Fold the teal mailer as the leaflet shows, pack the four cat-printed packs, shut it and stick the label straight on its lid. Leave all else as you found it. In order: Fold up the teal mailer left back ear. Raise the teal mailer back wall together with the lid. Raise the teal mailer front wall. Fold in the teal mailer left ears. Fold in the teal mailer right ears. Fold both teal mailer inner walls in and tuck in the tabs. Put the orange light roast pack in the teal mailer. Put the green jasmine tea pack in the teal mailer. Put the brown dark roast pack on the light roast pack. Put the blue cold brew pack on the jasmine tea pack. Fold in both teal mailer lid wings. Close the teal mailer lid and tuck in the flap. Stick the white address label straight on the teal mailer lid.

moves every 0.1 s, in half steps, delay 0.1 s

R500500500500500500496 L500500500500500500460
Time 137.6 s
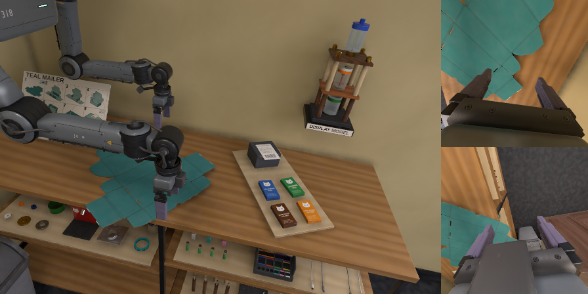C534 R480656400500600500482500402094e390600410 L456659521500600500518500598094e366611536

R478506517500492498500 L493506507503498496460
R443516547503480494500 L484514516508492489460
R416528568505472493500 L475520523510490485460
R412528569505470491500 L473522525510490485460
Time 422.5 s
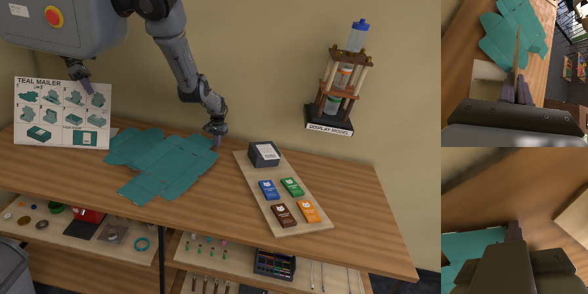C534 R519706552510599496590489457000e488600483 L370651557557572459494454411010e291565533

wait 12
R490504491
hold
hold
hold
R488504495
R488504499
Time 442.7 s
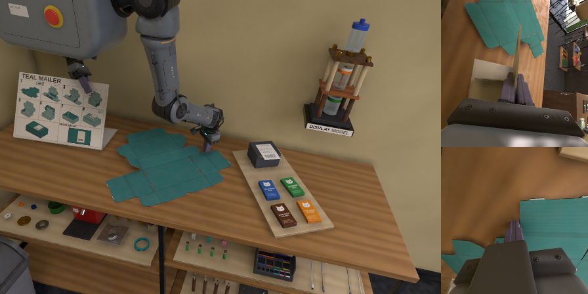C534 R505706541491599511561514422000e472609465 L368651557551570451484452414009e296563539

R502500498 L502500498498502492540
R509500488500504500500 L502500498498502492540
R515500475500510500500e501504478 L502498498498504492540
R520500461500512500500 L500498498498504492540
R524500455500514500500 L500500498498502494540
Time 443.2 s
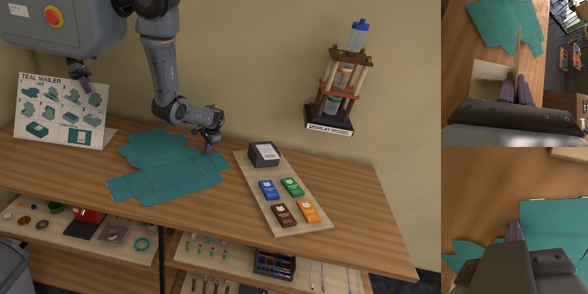C534 R507706538492599512559514420000e472609462 L368651557552570451483452414018e296563539

R523502451500516500500 L500500498498500496537
R523502445500516500500
R523500439500518500500
R521500437500518500500 L500498500
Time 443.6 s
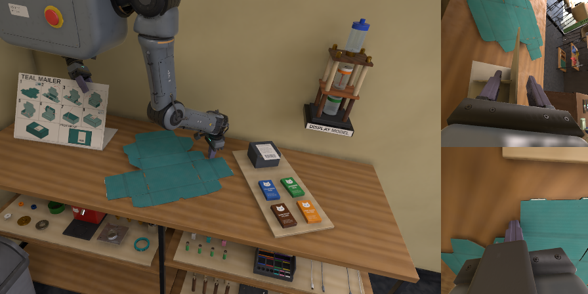C534 R512706527493599513549514414000e469611455 L368651557553568450482452414061e296563539

R517502439500518500500 L500488504e496482508
R515500441500518500500 L502474508e491470512
R511500444498516500500 L499456514
R509500448498514500500 L499444514
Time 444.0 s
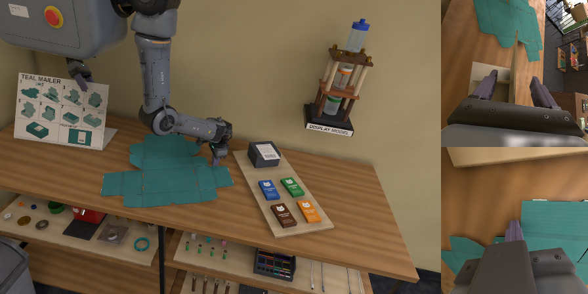C534 R516706513495599514536515408000e464611448 L368648558554568450481452414070e295560540

R506500456500512500500 L501440518e489462509
R504498466500510500500 L501442514
R503486484 L510446505
R500470500 L519454489
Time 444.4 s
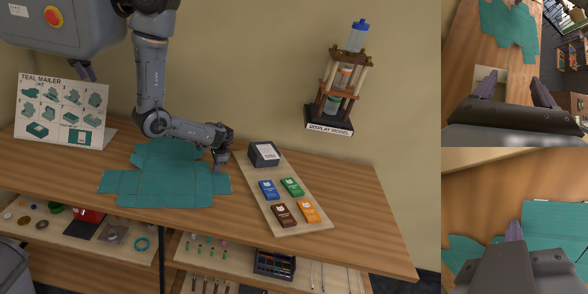C534 R518706504496599514527514405000e460611443 L368635561554568450482452414070e293553542

R493442514502496500500 L528470471
R489420523502490502500 L534484458
R489432525500472500500 L537490450
R489454525500452498500 L539490452
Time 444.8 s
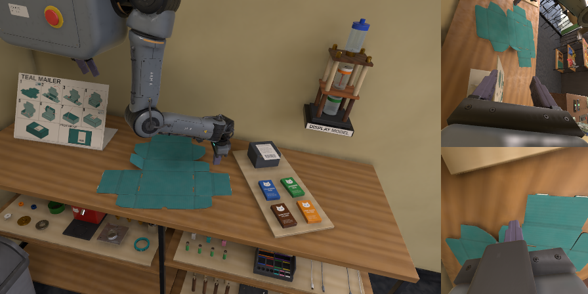C534 R517694506495599514530515406000e455610444 L374628556553568450482452414070e290551540

R487466525500444496500 L539490452
R483468527502442496500 L537490452
R480470529502442496500 L537490452
R480472531500442494500 L537490452
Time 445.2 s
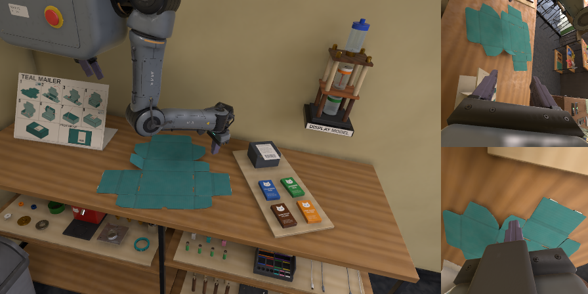C534 R514685511493599513565514425000e456610446 L382626545553568450481452414070e289553538

R482472531498442494500 L537490452
R482472529498440494500 L536490454
R480472531500440494500 L530492463
R480472531498442492500 L521494473
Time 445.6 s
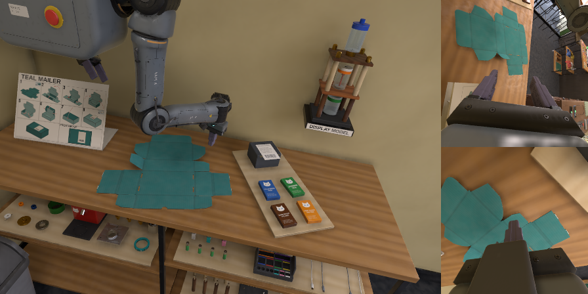C534 R509678518493599509592510462000e459611448 L391623534553568450482452414070e289555537

R480472531498442492500 L511496485
R480472529496440492500
R480474531496440492500
R480474529496444492500
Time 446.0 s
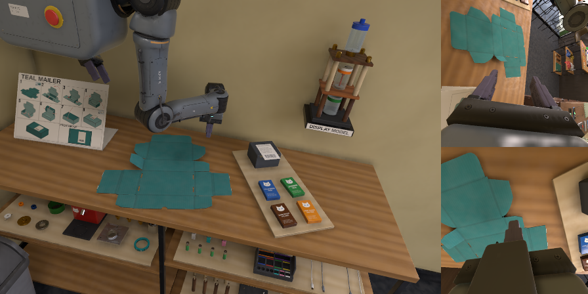C534 R505672525496600505600504506000e461611453 L394622531553568450481452414070e290556537

R485478521496456492500
R489486515496470494500
R496494508498484498500
hold
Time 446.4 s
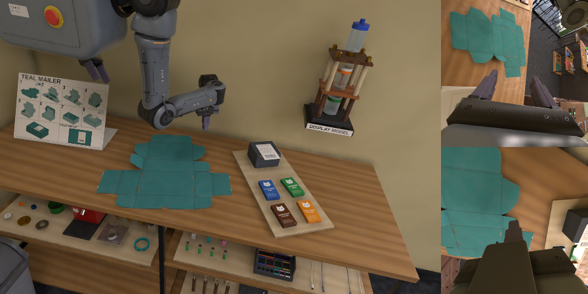C534 R501667530501600502592498540000e463611457 L393622531554568450481452414070e290556537

hold
R500500500
hold
hold
hold
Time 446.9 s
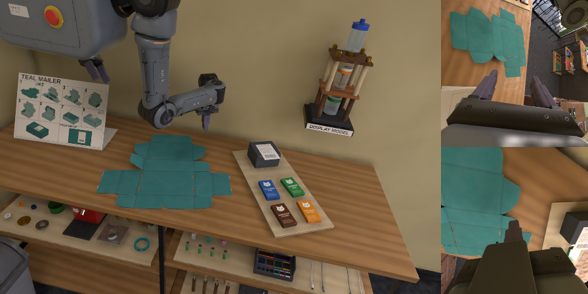C534 R501667530501600501591499542000e462610457 L393623531554568450481452414070e290556537

hold
B499498503
B497493511
B494485522
L502500500 B490477533
B487470544
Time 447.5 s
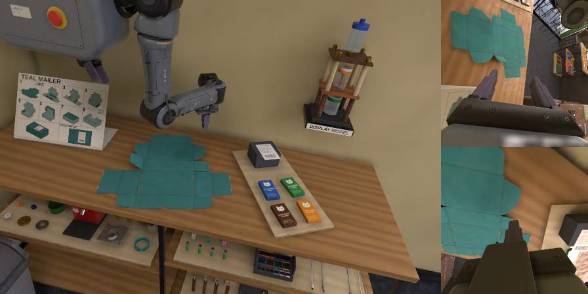C534 R501667532501600501589499545000e465610457 L393622529555568452484452414070e290556531

B485464554
L500500498 B484459562
B482454567
B481451572
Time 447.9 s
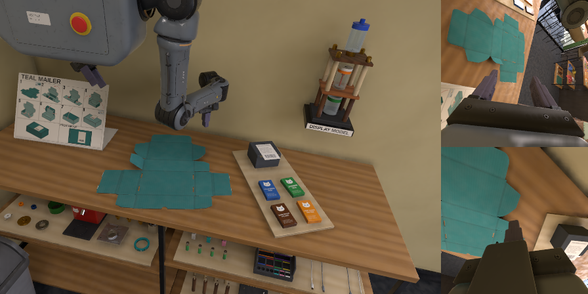C534 R501667536501600501581499559000e477610457 L395622516562568461498452412070e293556503

B480449575
B480449576
B481449575
B482451572
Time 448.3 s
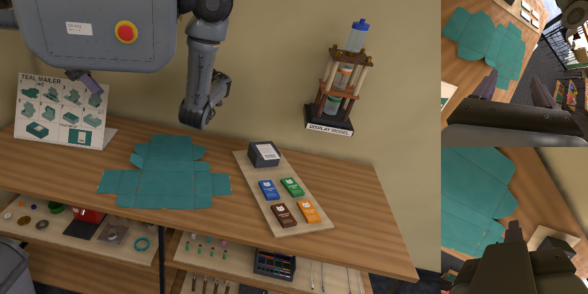C534 R500667543500600501566499576000e495610461 L402622500569568477518452414070e305556463

B483454567
B484459561
B485464553
B487470545
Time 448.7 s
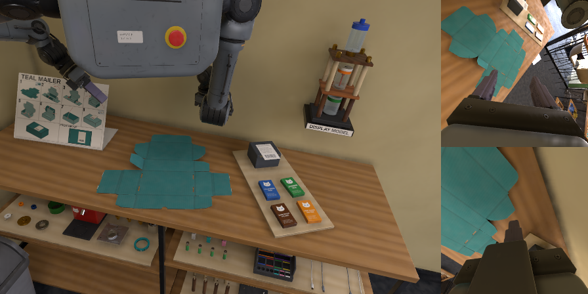C534 R498667550500600502548499588000e510610468 L411622486573568492536452420070e323556430

B490477535
B494485523
B497493511
hold
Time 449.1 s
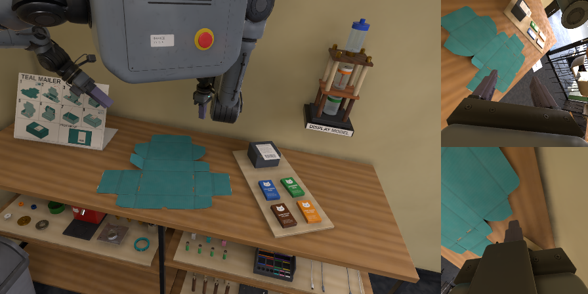C534 R497667553500600502538499592000e517610473 L417622480573568500545452425070e336556415

hold
hold
hold
R500504500 L503502503499496501520
